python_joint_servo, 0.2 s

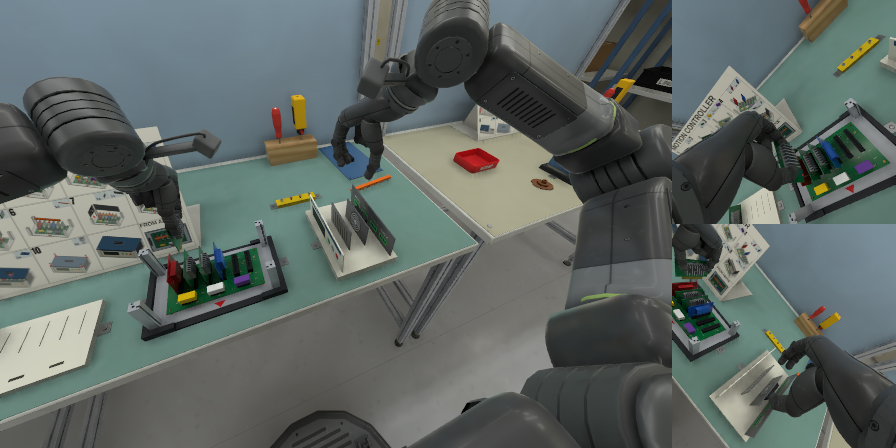R joints 106 60 -70 116 87 -85 37, 442 -220 271, 0 0 -100, 94 34 0, 46, tips 15 16 124, 24 77 125, 6 78 125, -10 40 66, -21 40 60. L joints 109 33 -90 105 72 -90 69, 501 108 192, -8 11 -99, -100 0 8, 21, tips 15 -22 124, 15 -70 126, 7 -45 62, -10 -43 56, -22 -42 51. Torso joints 271. Base. Camera 99 -33 504, 65 -29 -70, -38 -92 2
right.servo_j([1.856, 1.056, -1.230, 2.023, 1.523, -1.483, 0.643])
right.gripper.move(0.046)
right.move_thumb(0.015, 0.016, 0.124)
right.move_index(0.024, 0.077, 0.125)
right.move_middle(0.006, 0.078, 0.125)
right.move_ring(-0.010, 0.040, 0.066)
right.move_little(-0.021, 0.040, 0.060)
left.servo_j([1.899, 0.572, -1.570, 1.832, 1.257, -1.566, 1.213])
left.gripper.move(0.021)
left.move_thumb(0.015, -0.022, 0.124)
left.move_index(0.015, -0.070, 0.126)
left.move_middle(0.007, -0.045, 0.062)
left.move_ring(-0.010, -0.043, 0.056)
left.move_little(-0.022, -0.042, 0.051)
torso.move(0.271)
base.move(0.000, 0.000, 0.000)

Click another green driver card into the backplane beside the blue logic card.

right.move_thumb(0.015, 0.017, 0.124)
left.servo_j([1.869, 0.424, -1.569, 1.754, 1.234, -1.578, 1.284])
left.gripper.move(0.005)
left.move_thumb(0.017, -0.050, 0.115)
left.move_index(0.020, -0.040, 0.115)
left.move_middle(0.007, -0.044, 0.063)
left.move_ring(-0.010, -0.042, 0.056)
left.move_little(-0.021, -0.041, 0.051)
